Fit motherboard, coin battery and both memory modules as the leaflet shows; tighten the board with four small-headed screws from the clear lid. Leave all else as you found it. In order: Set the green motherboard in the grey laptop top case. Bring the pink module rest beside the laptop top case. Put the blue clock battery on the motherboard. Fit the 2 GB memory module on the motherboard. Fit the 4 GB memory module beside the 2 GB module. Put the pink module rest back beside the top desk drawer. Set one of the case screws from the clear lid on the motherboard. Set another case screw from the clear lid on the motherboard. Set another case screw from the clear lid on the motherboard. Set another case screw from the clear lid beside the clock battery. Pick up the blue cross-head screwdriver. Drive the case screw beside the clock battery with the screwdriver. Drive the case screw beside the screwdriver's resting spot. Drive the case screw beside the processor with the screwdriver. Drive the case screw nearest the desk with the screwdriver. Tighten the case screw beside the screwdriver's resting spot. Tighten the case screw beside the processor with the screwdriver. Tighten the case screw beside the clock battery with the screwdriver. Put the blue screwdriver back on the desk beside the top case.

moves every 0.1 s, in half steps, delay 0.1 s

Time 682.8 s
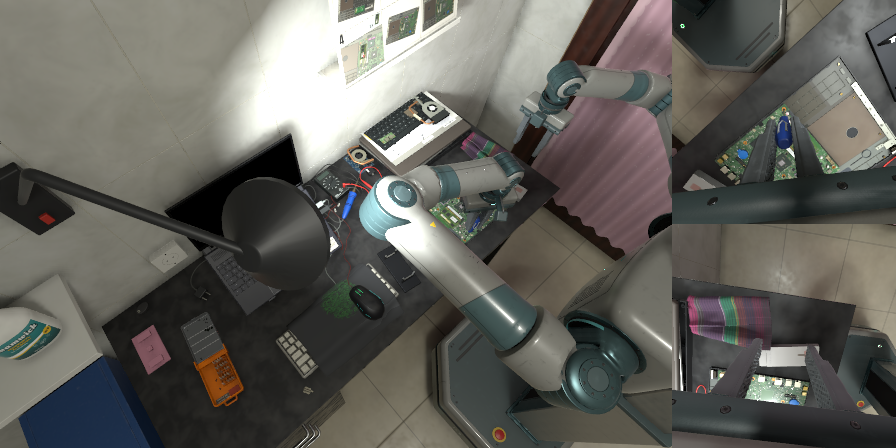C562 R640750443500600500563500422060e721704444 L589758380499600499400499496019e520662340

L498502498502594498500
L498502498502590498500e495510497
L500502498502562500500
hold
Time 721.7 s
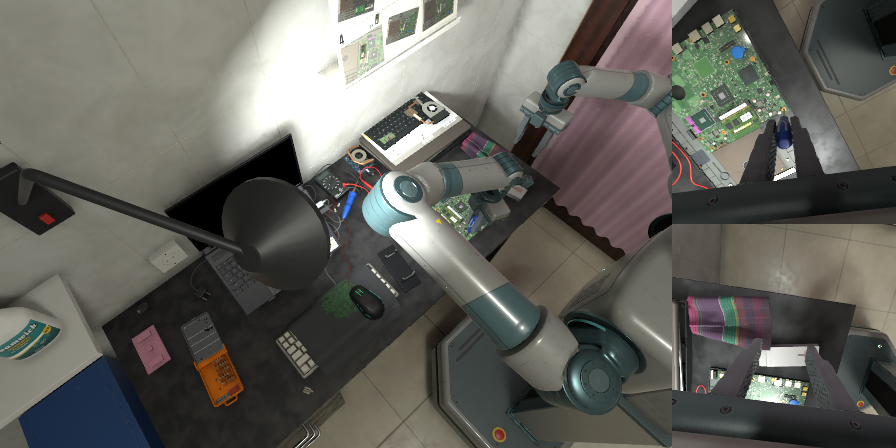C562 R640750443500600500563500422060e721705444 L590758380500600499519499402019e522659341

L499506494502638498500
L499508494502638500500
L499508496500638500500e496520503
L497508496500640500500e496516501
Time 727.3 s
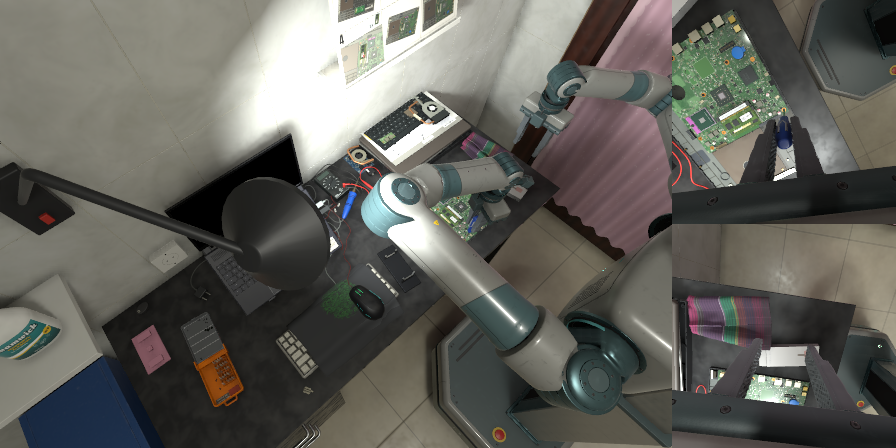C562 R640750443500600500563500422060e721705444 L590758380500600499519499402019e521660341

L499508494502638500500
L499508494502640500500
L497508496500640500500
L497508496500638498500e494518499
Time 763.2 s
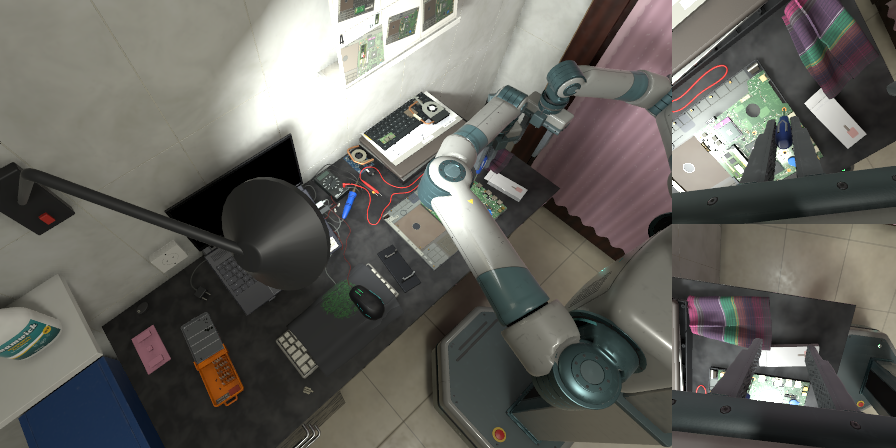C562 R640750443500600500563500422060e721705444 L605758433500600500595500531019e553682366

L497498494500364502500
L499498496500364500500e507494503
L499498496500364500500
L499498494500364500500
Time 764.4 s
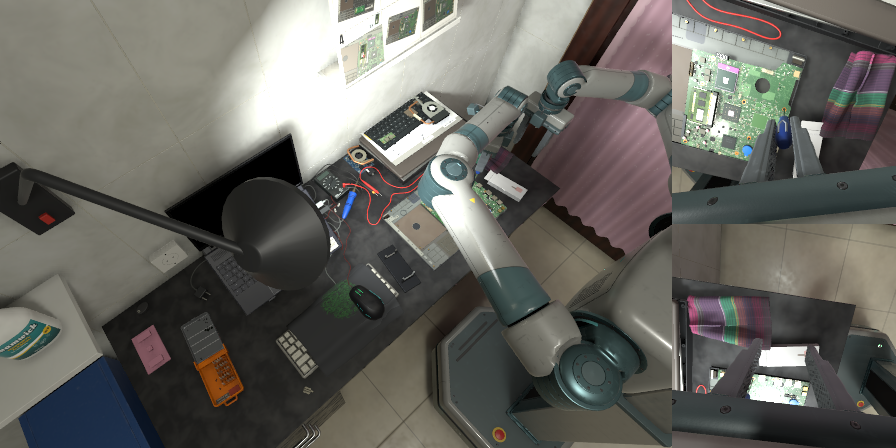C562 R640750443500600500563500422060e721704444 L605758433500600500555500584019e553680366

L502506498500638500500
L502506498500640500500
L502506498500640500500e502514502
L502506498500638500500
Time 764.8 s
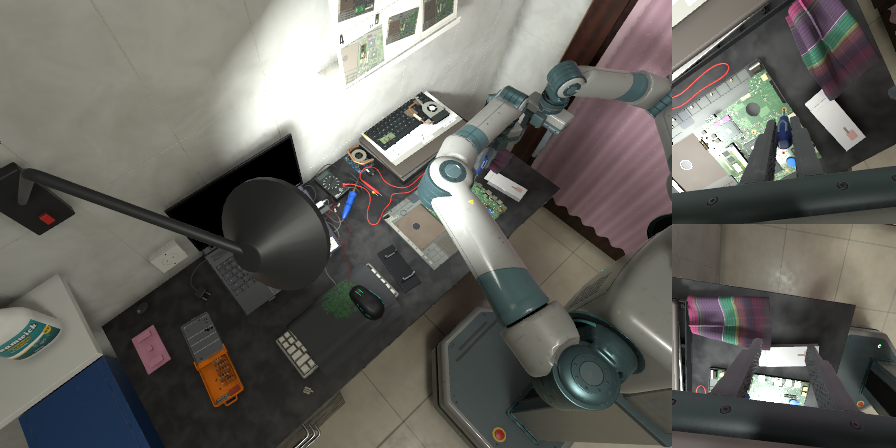C562 R640750443500600500563500422060e721705444 L605758433500600500599500514019e553682366

L502506498500638500500
L502506498500638500500e505514503
L501506496500638500500
L501506496500638498500
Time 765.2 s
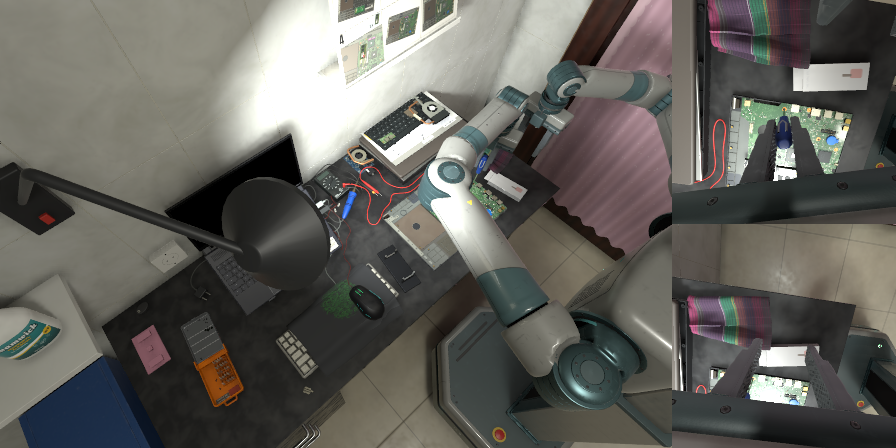C562 R639750443500600500563500422060e721704444 L606758433500600500576500435019e553683366

Re500502502 L501506496500640498500e502510502
L501506496500640498500
L501506494500638500500
L501506494500638500500e505510503
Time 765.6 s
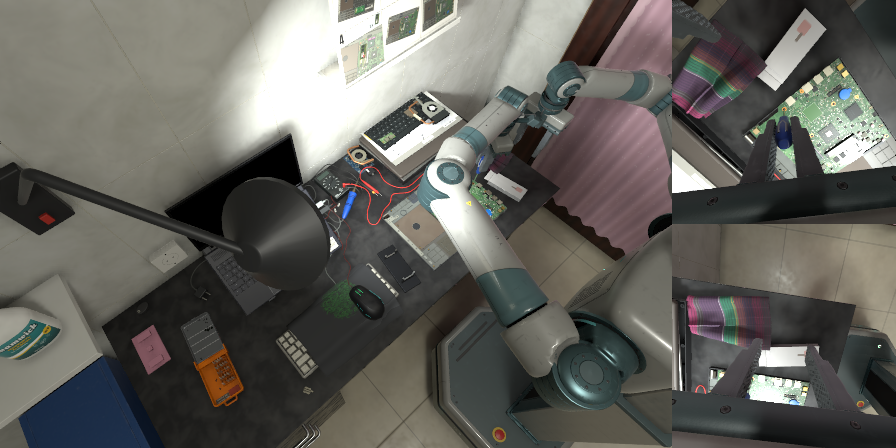C562 R640750443500600500563500422060e721704444 L606758433500600500501500400019e553684366

L499506494500638500500
L499506494500640498500
L499506494500638498500e498512500
L499506496500638498500
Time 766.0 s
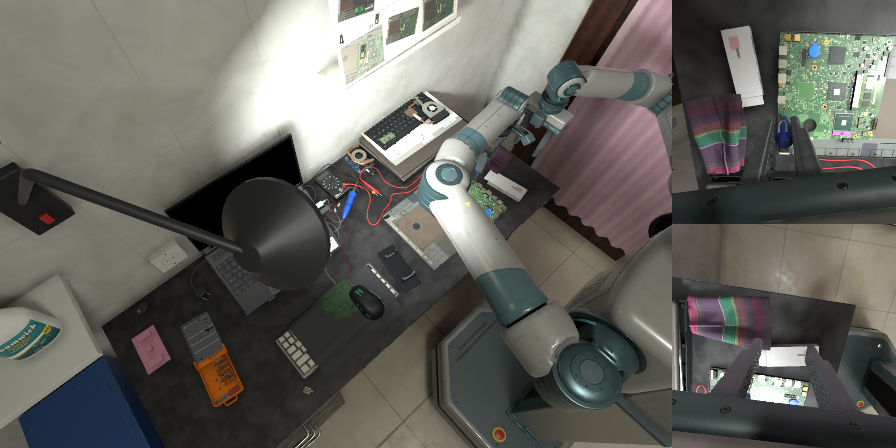C562 R640750443500600500563500422060e721704444 L606758432500600500425500433019e553685366

L499506496500638500500
L497506496500638500500e503510504
L497506496500610500500
L499506496500564500500
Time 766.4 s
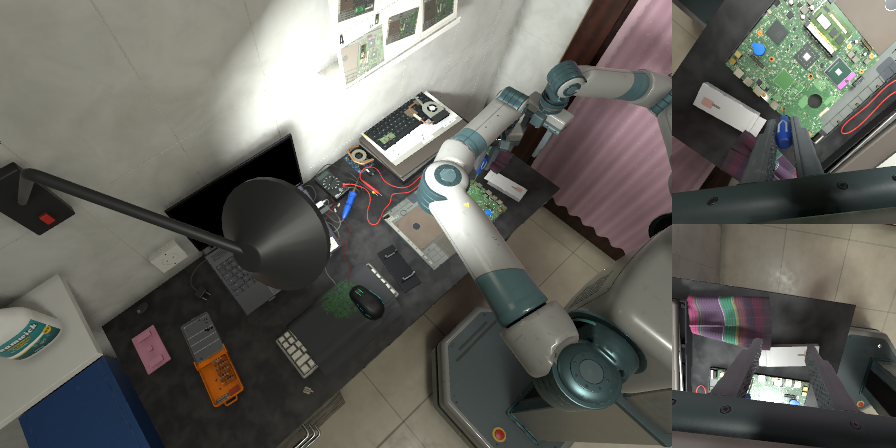C562 R640750443500600500563500422060e721704444 L605758432500600500401500511019e552686366

hold
hold
hold
L500502498498456498500
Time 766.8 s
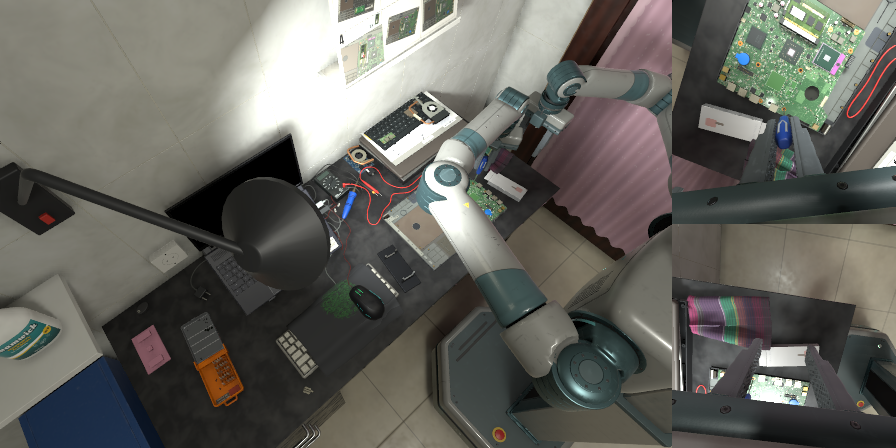C562 R640750443500600500563500422060e721704444 L605758432500600500404499528019e552686366

L502498498500408498500e504498501
L502498498500374500500
L501498496500366500500
L502498498500364500500e507498503
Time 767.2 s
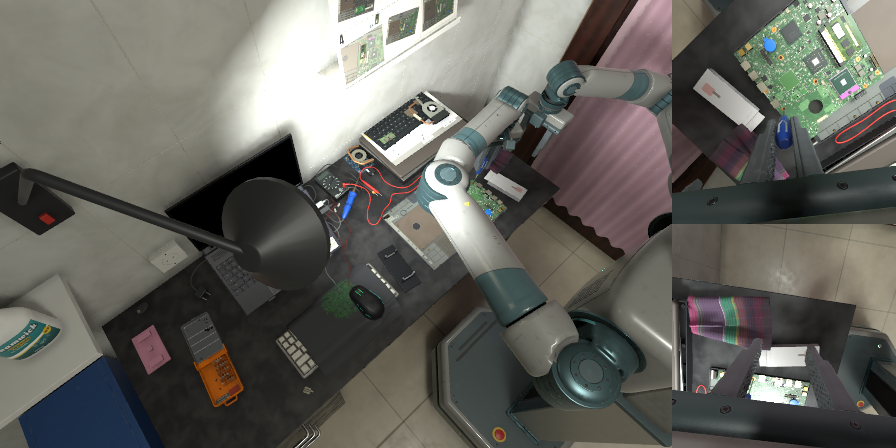C562 R639750443500600500563500422060e721704444 L605758432500600500404500473019e552685366

L502498498500364500500
L502498498500364500500
L502498498500364500500e507496503
L500498500500364500500
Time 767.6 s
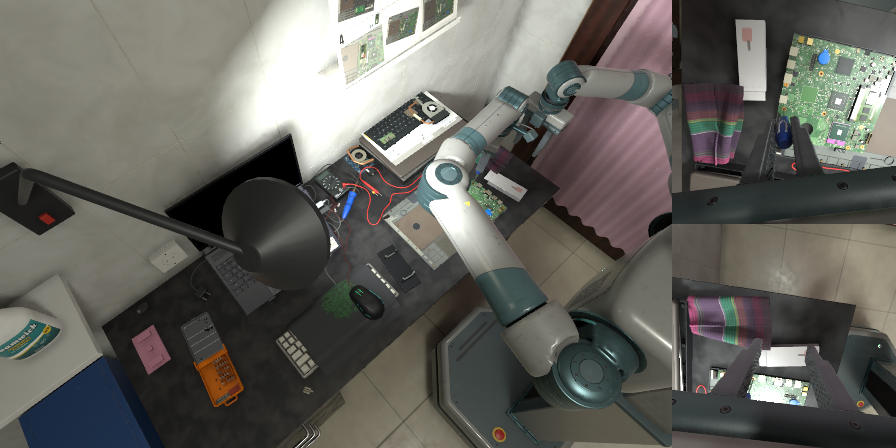C562 R640750443500600500563500422060e721704444 L606758433500600500457500410019e552685366

L500498500500364500500
L500498500500364500500
L500498498500364500500e504498501
L500498498500364500500
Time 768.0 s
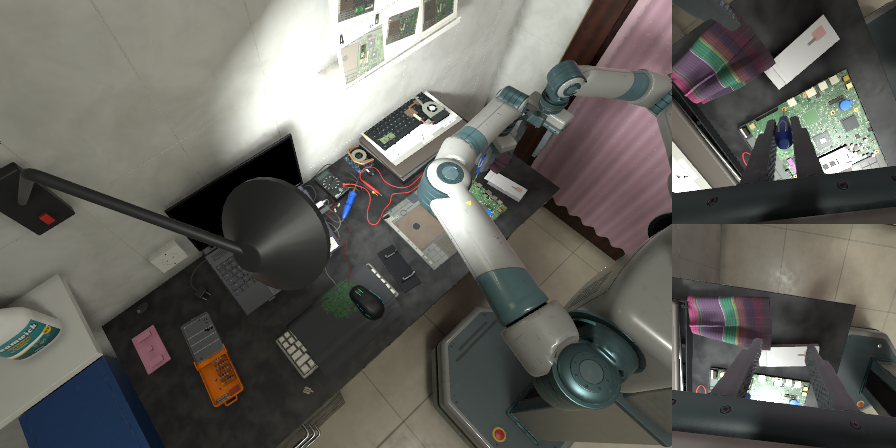C562 R640750443500600500563500422060e721704444 L606758433500600500539500408019e553684366

L498498498500364500500e504494501
L498498498500364500500
L498498498500364500500e507494503
L497498496500364500500
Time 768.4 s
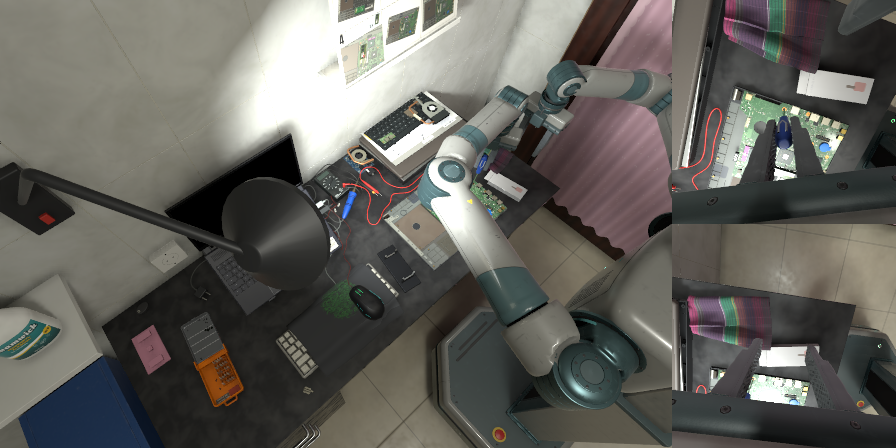C562 R640750443500600500563500422060e721704444 L605758433500600500595500469019e553683366

L497498496500364500500
L497498496500364500500e502492500
L497498496500364500500
L497498496500364502500
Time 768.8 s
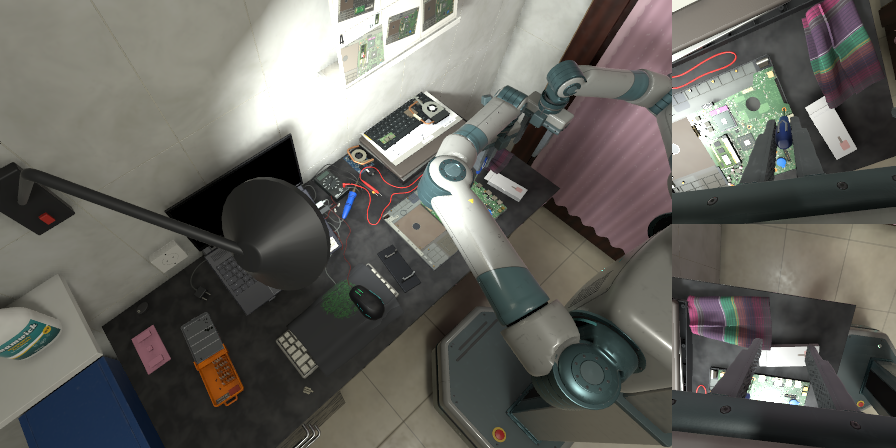C562 R639750443500600500563500422060e721704444 L605758433500600500586500551019e553681366

L499498494500364502500
L499498494500364502500e504490499
L499498494500364500500
L499498494500370500500
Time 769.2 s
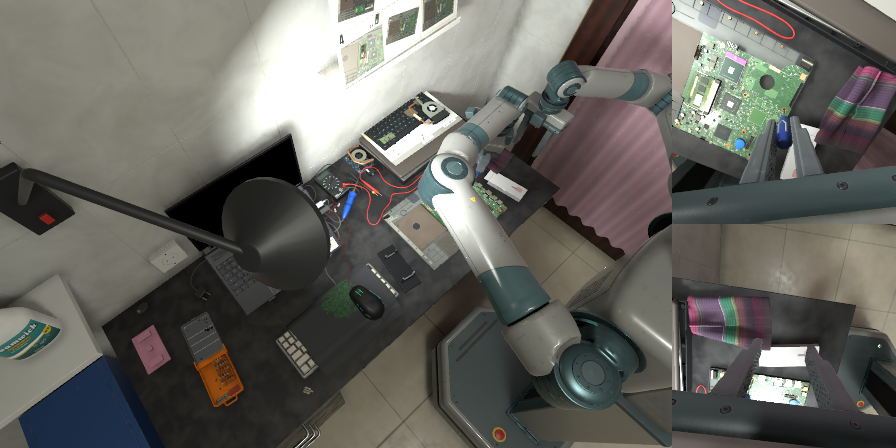C562 R640750443500600500563500422060e721704444 L605758433500600500519500598019e553680366

L499502496500440500500
L500506498500532500500e504508501
L500508498500602500500
L500508498500630500500
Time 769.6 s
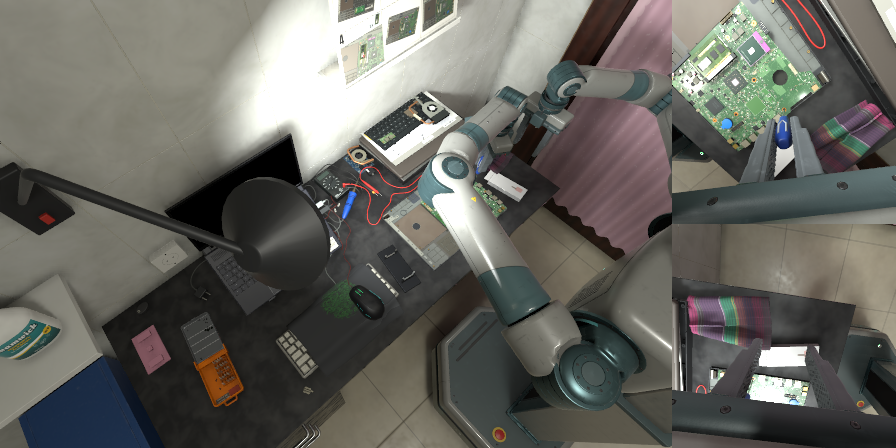C562 R640750443500600500563500422060e721704444 L605758433500600500496500600019e553679366

L500506500500638500500e502518502
L500506500500638500500
L502506500500638500500
L502506498500638500500e507516505
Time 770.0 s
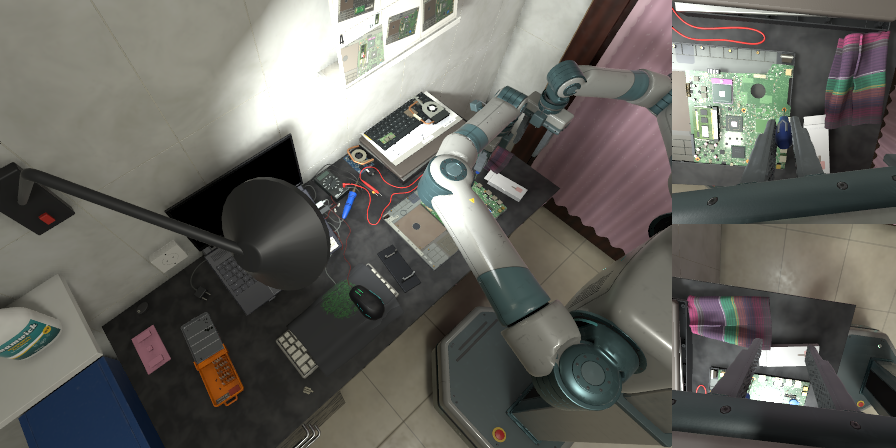C562 R639750443500600500563500422060e721704444 L605758433500600500571500570019e553680366

L502506498500640500500
L502506498500640500500e502510500
L502506498500638500500
L502506498500638500500
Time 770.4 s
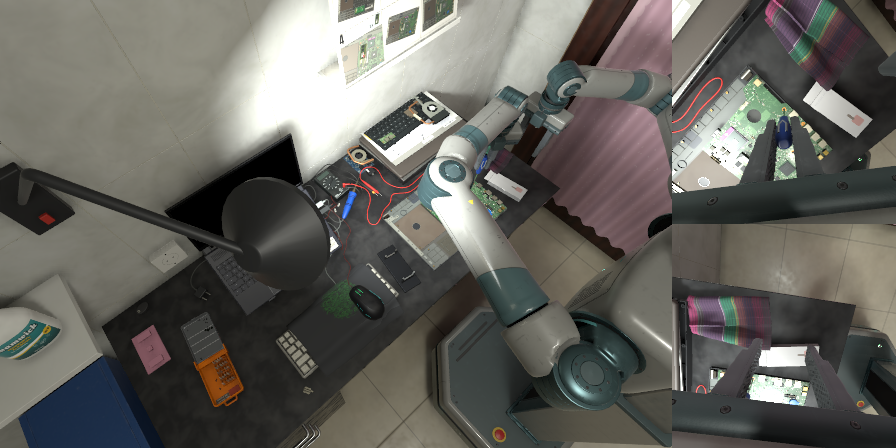C562 R640750443500600500563500422060e721704444 L605758433500600500600500492019e553682366

L502506498500638500500e507512505
L501508496500638500500
L501508496500636500500
L501508496500636500500e502510500
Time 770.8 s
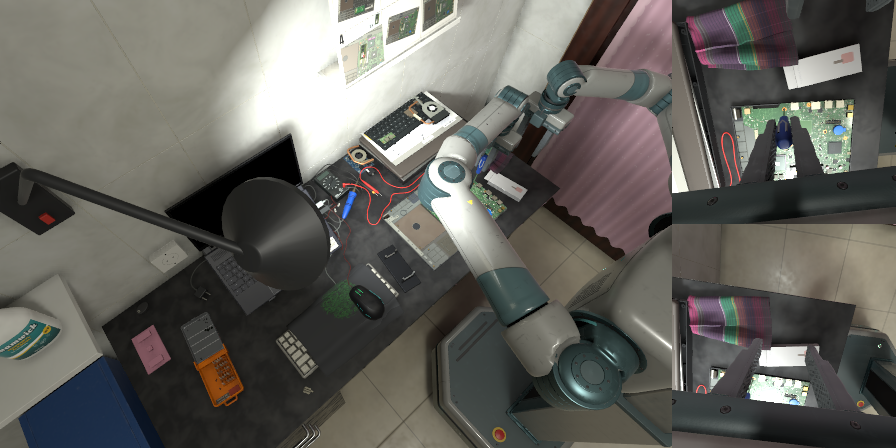C562 R640750443500600500563500422060e721704444 L606758433500600500560500420019e553683366

L501508496500636498500e502512502
L501508496500638498500e500512500
Re496508501 L499508494500638498500e498512502
L499508494500638500500e502512502
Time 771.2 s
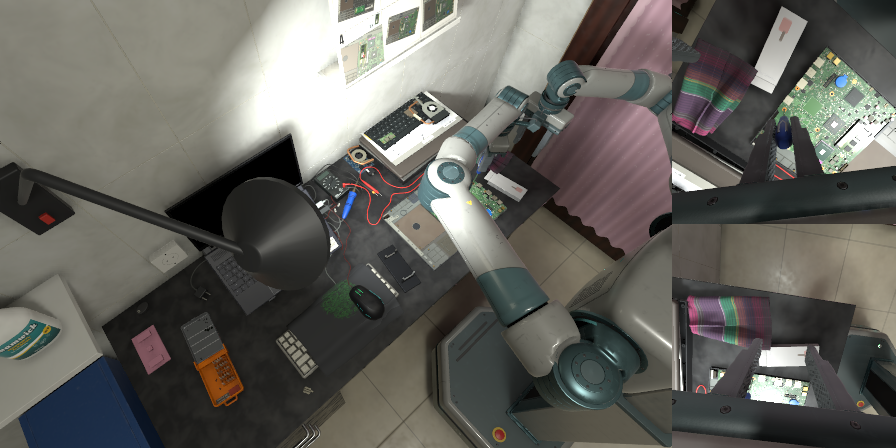C562 R640750443500600500563500422060e721703444 L606758433500600500479500402019e553684366

L499508494500636500500e500514500
L499508496500636500500e502514500
L497508496500636498500e500514500
L497508496500638498500e500512500
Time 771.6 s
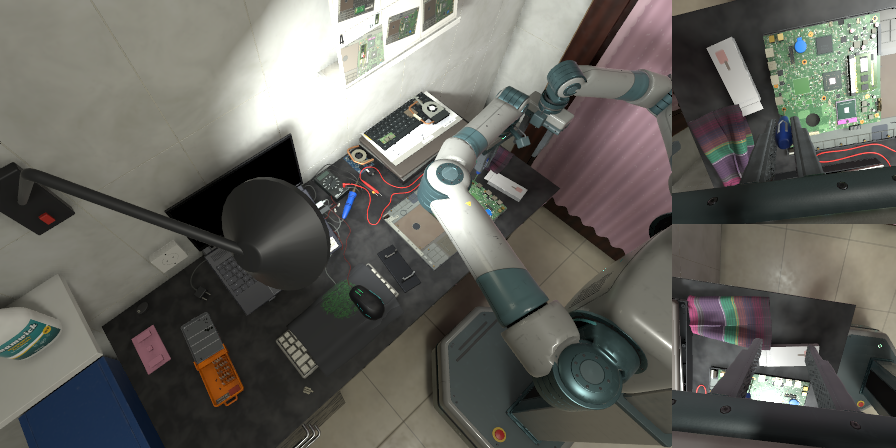C562 R640750443500600500563500422060e721704444 L606758432500600500413500451019e553685366

L497508496500636498500e500510500
L497508496500608500500
L499508496500562500500
hold
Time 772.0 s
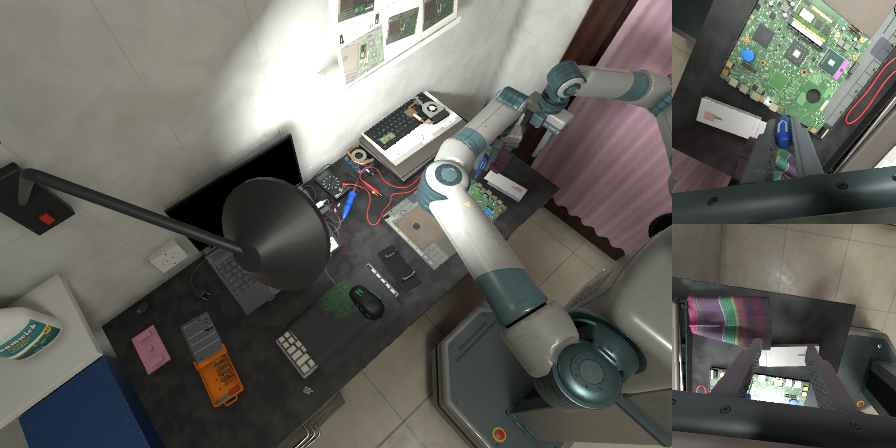C562 R640750443500600500563500422060e721704444 L605758432500600500403500524019e552685366

hold
hold
L500506498500492500500
L500502498500452500500
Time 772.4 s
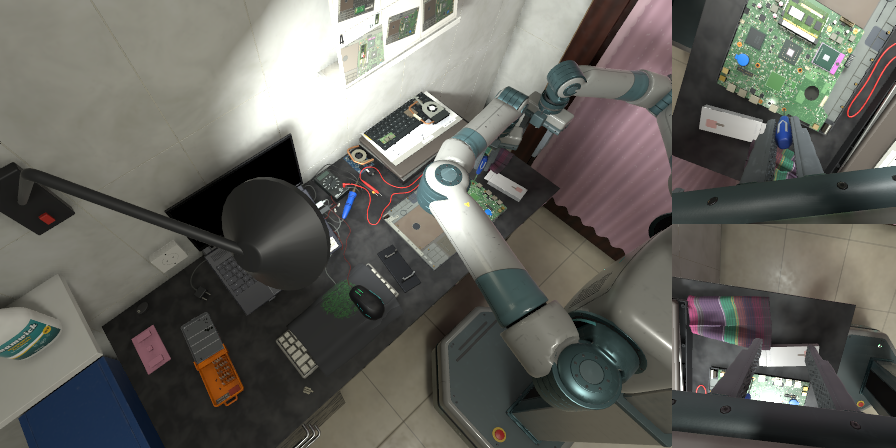C562 R640750443500600500563500422060e721704444 L605758432500600500404500529019e552685366

L502498498500406500500e507500503
L502498498500376500500
L502498498500366500500
L502498498500364500500e504500501
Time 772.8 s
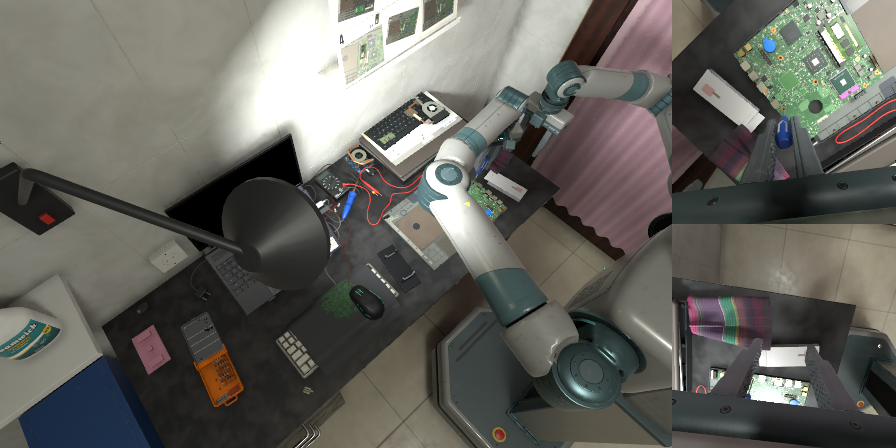C562 R640750443500600500563500422060e721704444 L605758432500600499404500474019e553685366

L502498498502364500500
L502498498500364500500e504494501
L500498500500364500500
L500498500500364500500
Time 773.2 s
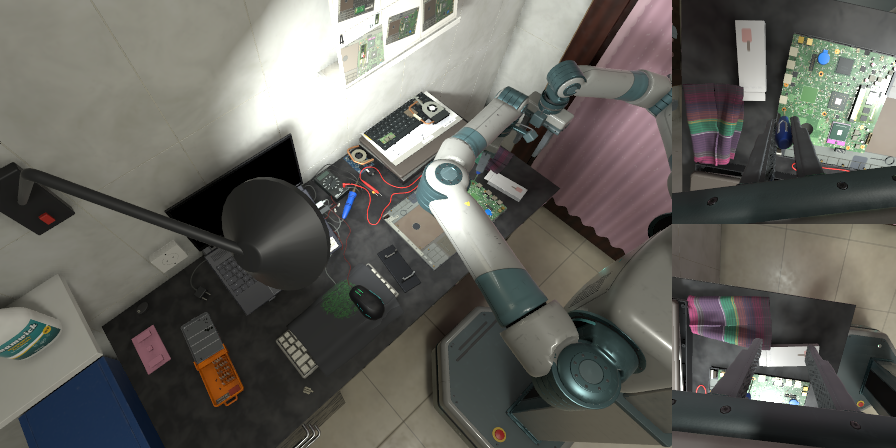C562 R639750443500600500563500422060e721704444 L606758432501600500456500410019e552684366

L500498500500364502500e506494501
L500498498500364502500
L500498498500364500500
L498498498500364500500e504500501
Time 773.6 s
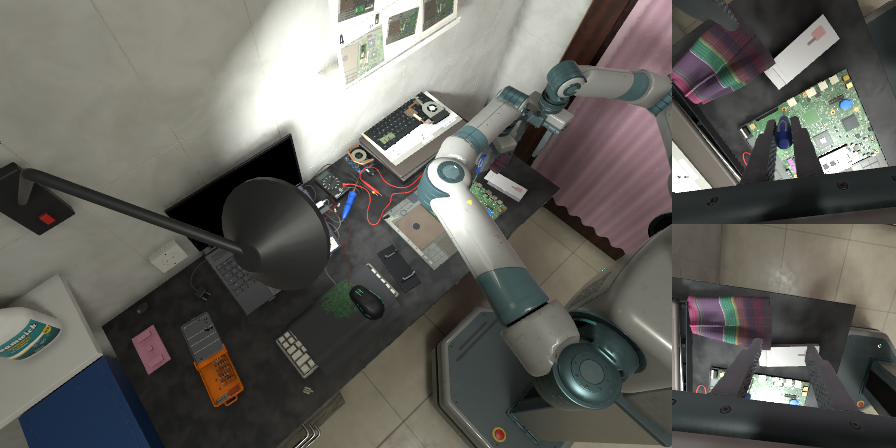C562 R640750443500600500563500422060e721704444 L606758433500600500539500408019e553683366

L498498498500364500500
L498498498500364500500e509492505
L498498498500364500500
L497498496500364500500
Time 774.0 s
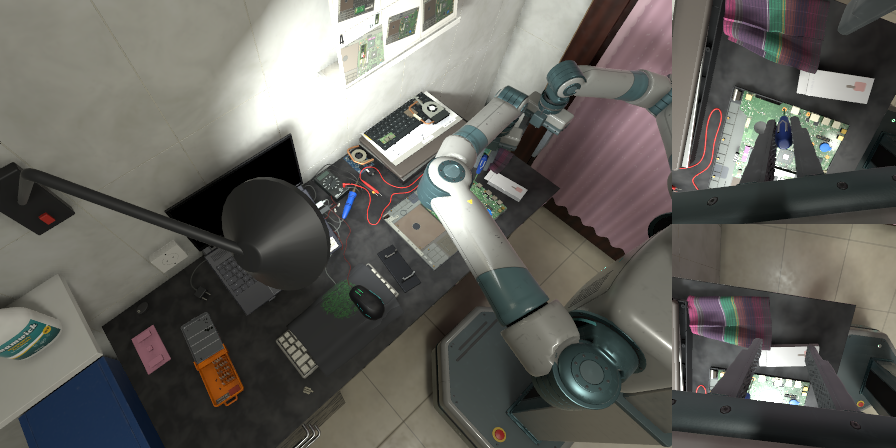C562 R640750443500600500563500422060e721704444 L605758433500600500595500468019e553682366

L497498496500364500500e504494501
L497498496500364500500
L497498496500364500500
L499498496500364500500e504496501
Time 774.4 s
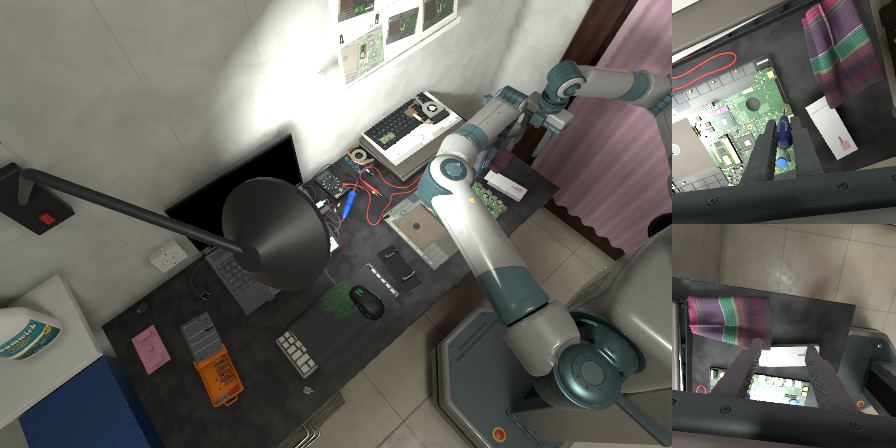C562 R640750443500600500563500422060e721704444 L605758433500600500586500550019e553681366

L499498494500364500500
L499498494500364500500e507488503
L499498494500364500500
L499498494500370500500
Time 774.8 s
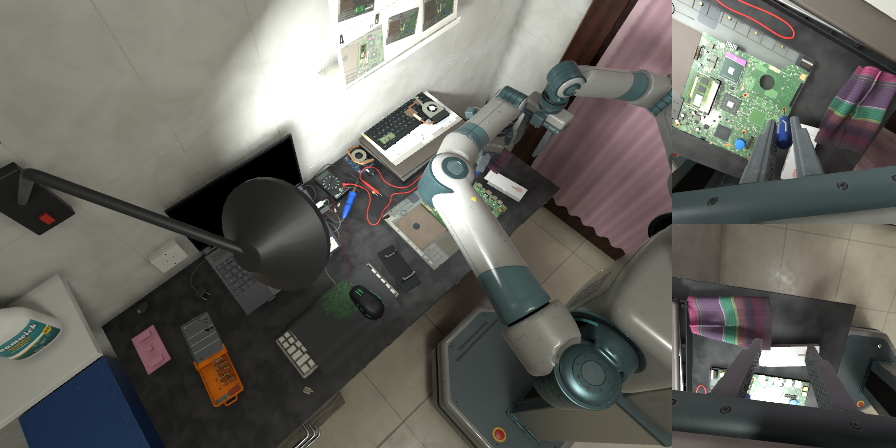C562 R639750443500600500563500422060e721704444 L605758433500600500519500598019e553679366

L499502496500440500500
L500506498500532500500
L500508498500602500500e507516505
L500508500500630500500e504514501
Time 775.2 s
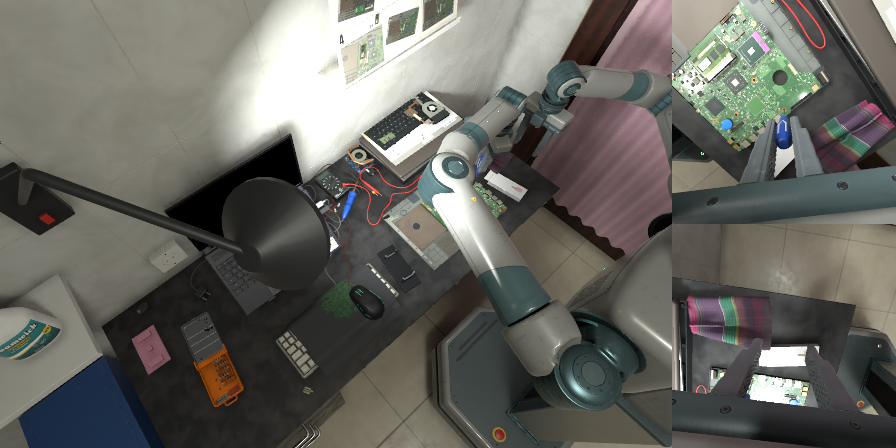C562 R640750443500600500563500422060e721704444 L605758433500600500496500600019e553679366

L502506500500636500500e504512501
L502506500500638500500
L502506498500638500500
L502506498500638500500e505516503
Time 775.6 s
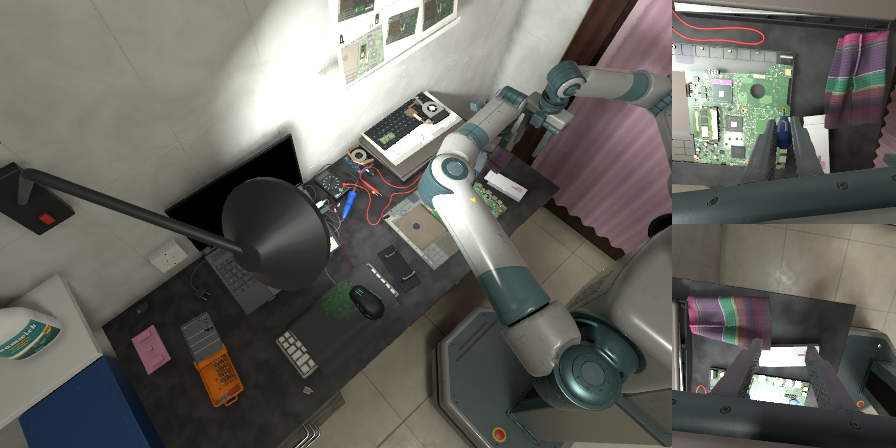C562 R640750443500600500563500422060e721704444 L605758433500600500571500570019e553680366

L502508498500638500500
L502508498500638500500
L502508498500638500500e505516503
L502508498500636500500e502512500
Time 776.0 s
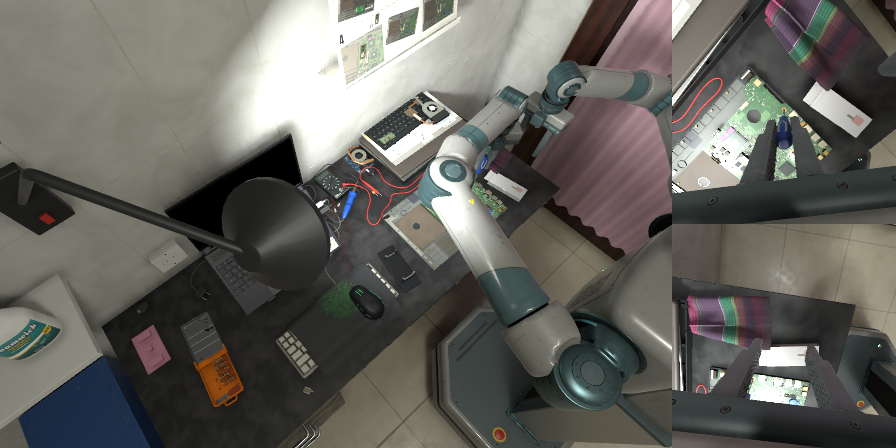C562 R640750443500600500563500422060e721704444 L605758433500600500600500492019e553682366

L502508498500636500500e502508500
L501508496500636500500
L501508496500638500500
L499508496500638500500
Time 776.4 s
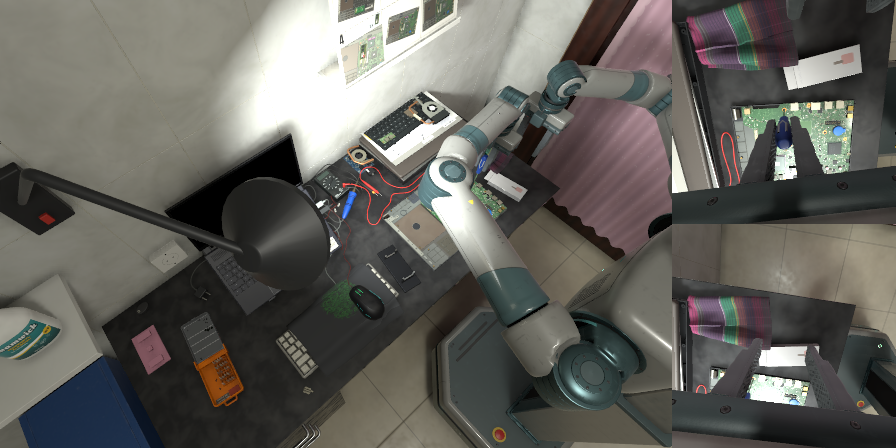C562 R640750443500600500563500422060e721704444 L606758433500600500560500420019e553682366

L499508494500638500500e500514500
L499508494500636500500e502508502
L499508494500636500500e500510500
L499508496500636498500e502510502
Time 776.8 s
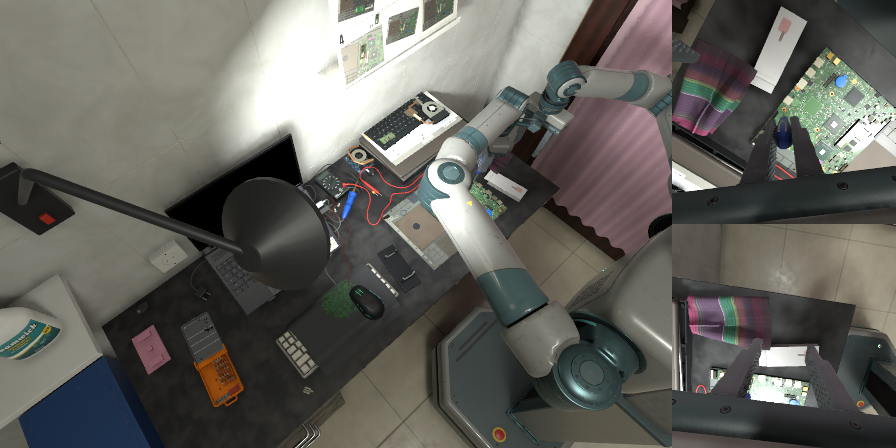C562 R640750443500600500563500422060e721704444 L606758433500600500479500402019e553684366

L497508496500636498500e500512500
L497508496500638498500e502512502
L497508496500638500500e500510498
L497508496500636500500
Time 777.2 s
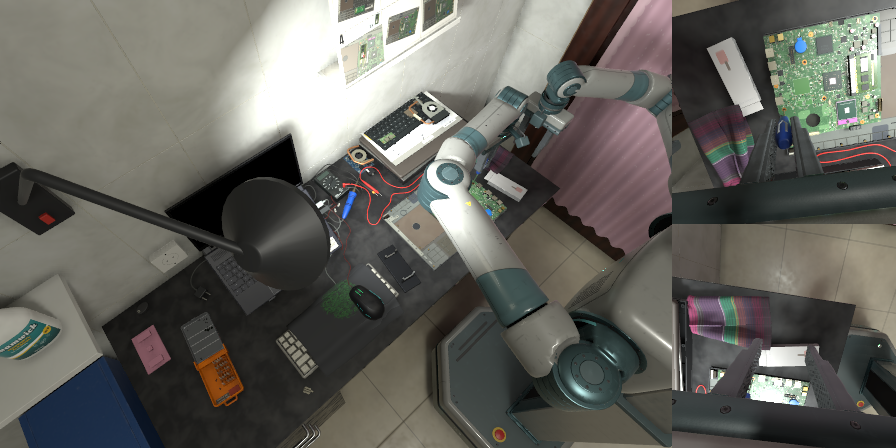C562 R640750443500600500563500422060e721704444 L606758432500600499413500451019e553684366

L497508496500636500500
L497508496500606498500
L499508496500562498500
hold
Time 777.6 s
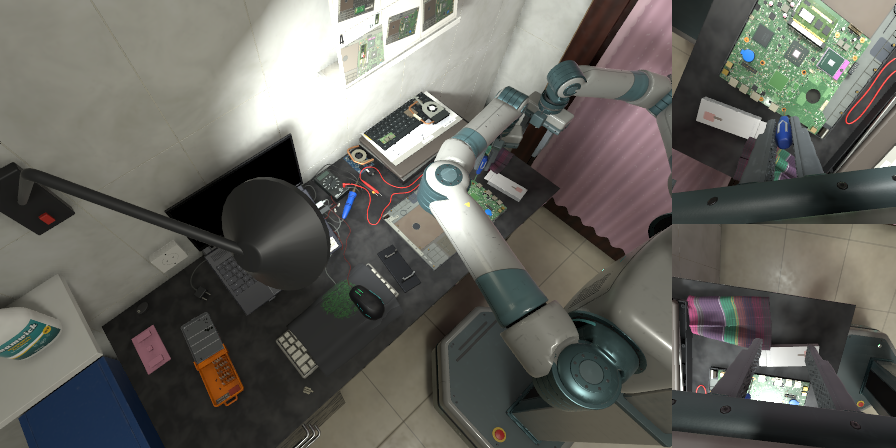C562 R640750443500600500563500422060e721704444 L605758432500600499403500524019e553685366

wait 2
L500506498500500500500
L500502498
L500498498
L499494496500496500500
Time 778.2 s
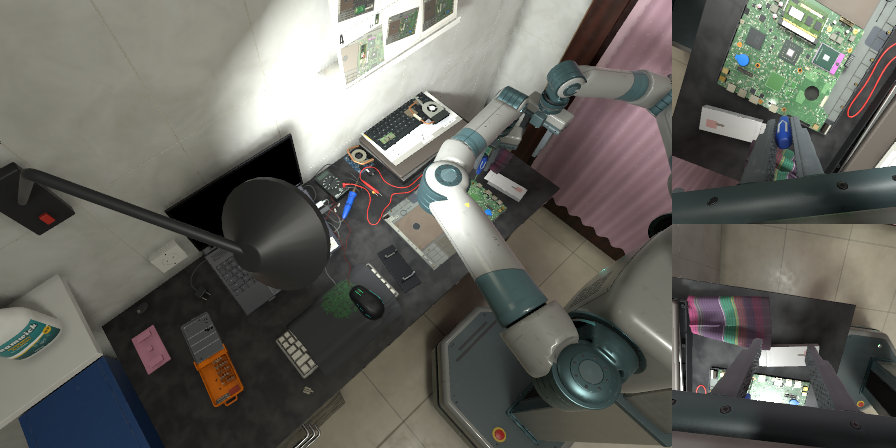C562 R640750443500600500563500422060e721704444 L605758432500600499404500529019e553686366

L499488496502490500500
L497482494502472500500e495486497
L495480493500452500500e498484498
L492482491500430500500e493486495
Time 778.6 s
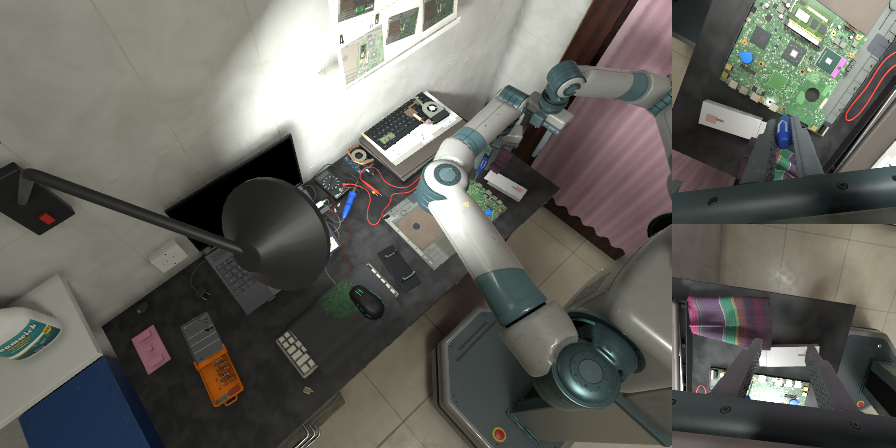C562 R640750443500600500563500422060e721704444 L605757432500600500402500519019e552685366

L490484490500414500500e491492495
L490488488500406500500e489494494
L490488490500406500500e491494495
L492488489500406500500e493492497
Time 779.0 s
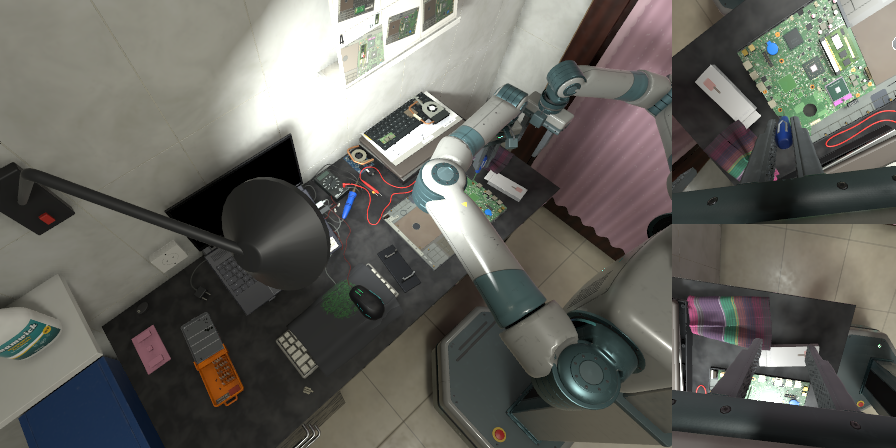C562 R640750443500600500563500422060e721705444 L603754431500600500406500467019e550682364

L492488489500404500500e493490497
L490488488500404500500
L490488490500404500500
L490488490500404500500
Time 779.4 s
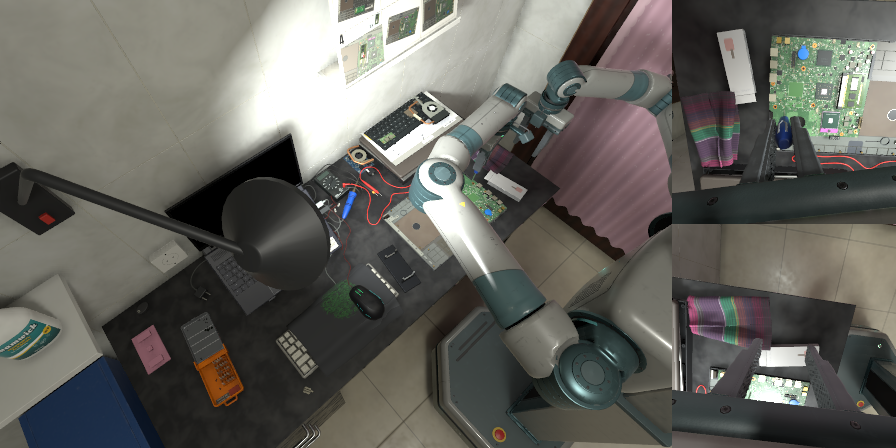C562 R640750443500600500563500422060e721704444 L602753429501600500440500420019e548680363

L490488490500404500500e496492499
L490488488500404500500e491486493
L490488488498406500500e495486497
L490488488498406500500e495490497
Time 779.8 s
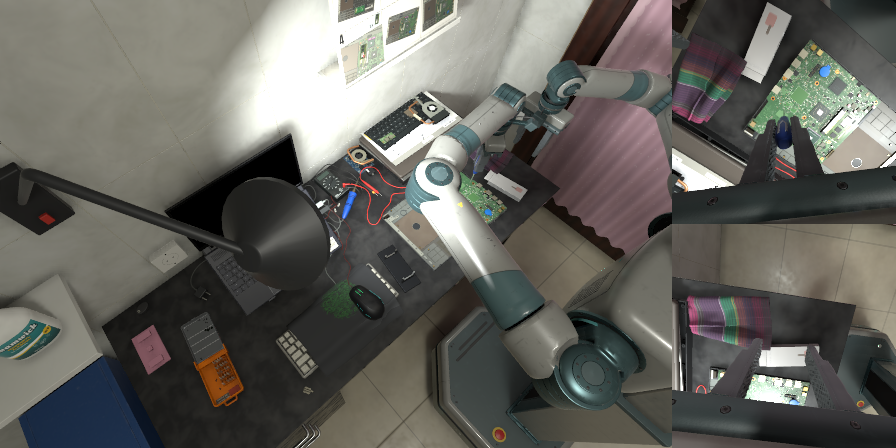C562 R640750443500600500563500422060e721704444 L600751428501600500496500400019e545678362

L490486490500404500500e493488495
L490490490500404502500e493486493
L492490487500404500500
L492494487500404500500
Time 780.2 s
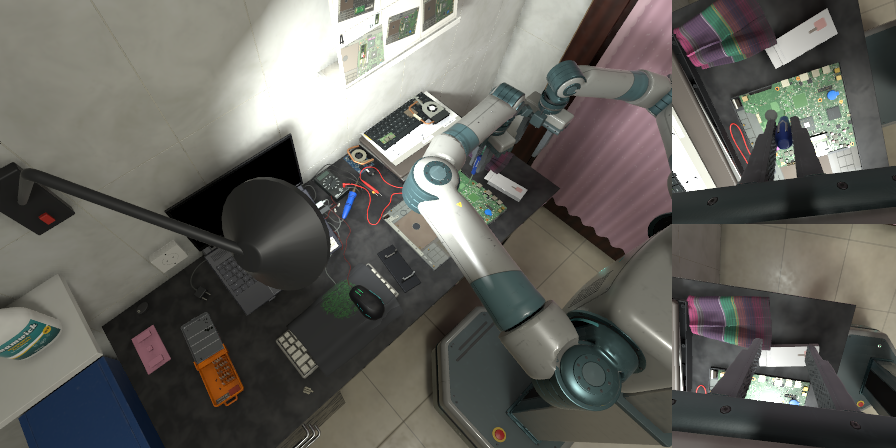C562 R640750443500600500563500422060e721704444 L598749426500600500553500415019e543675361

L490496490500404500500
L490498490500404500500
L490500490500404500500e493490493
L490500488500406500500e495490497
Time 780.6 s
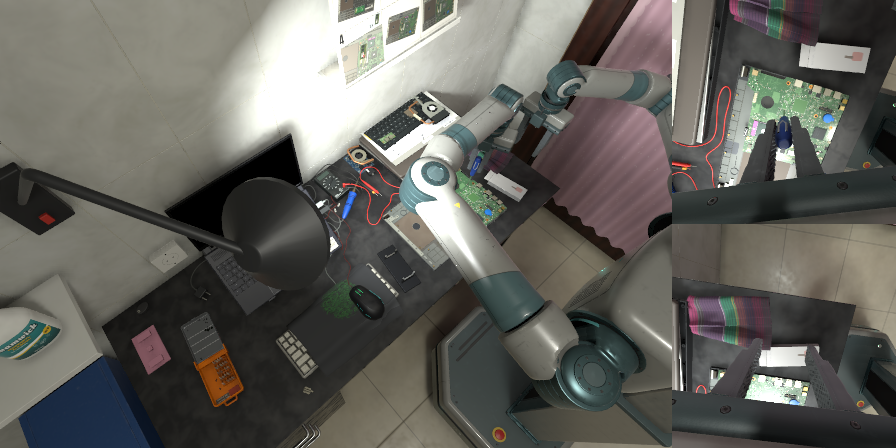C562 R639750443500600500563500422060e721704444 L597749425500600500592500460019e542674360

L490500488500406500500e495486495
L490500488500404500500
L490500490500404500500
L490500490500404500500
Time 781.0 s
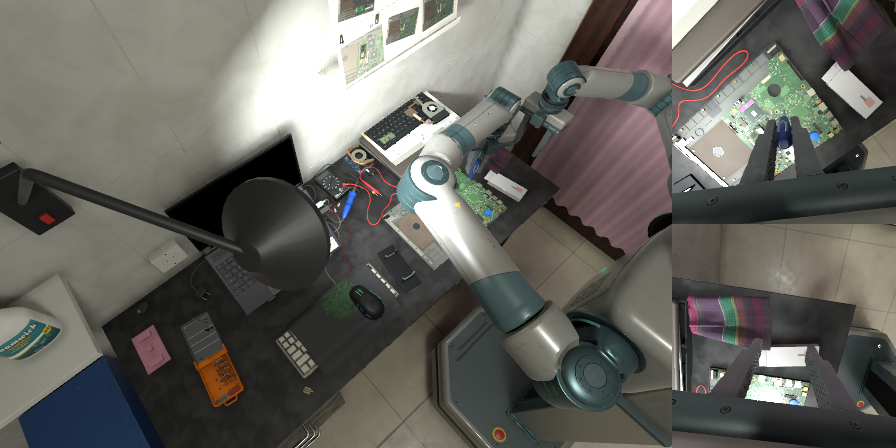C562 R640750443500600500563500422060e721704444 L595749423500600500598500519019e540671358

L490500490500404500500
L490500488500404500500e495488495
L490500488500404500500e497486496
L492500487500404500500e497488496
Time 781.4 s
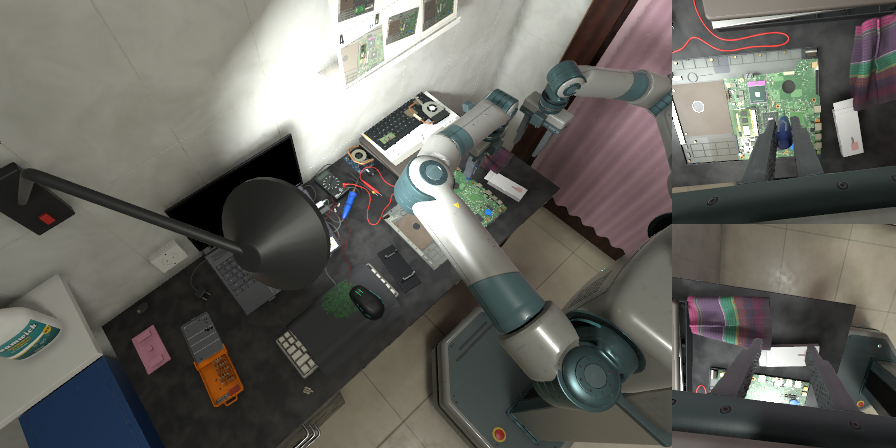C562 R639750443500600500563500422060e721704444 L593750421500600500570500571019e539669357

L492500487500406500500e495490495
L490500490500406500500e497490496
L490500490502408500500e497488496
L492500491500420500500
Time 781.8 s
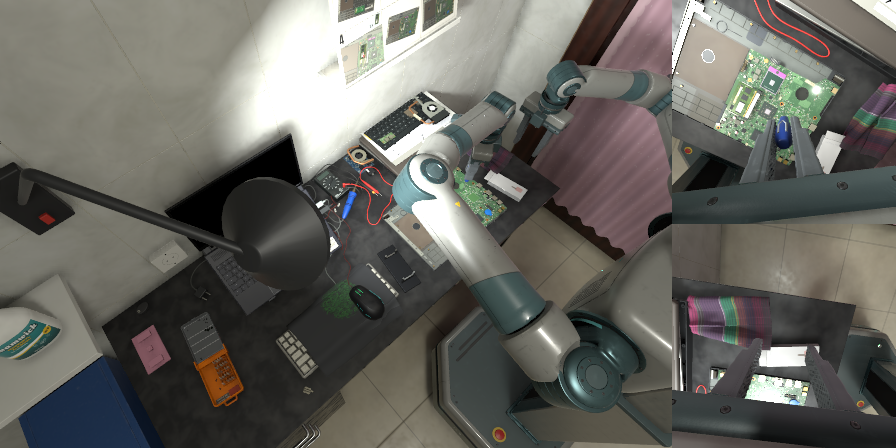C562 R639750443500600500563500422060e721704444 L591750420500600500518501598019e538666356

L494498491500438500500
L497498494500462500500
hold
hold
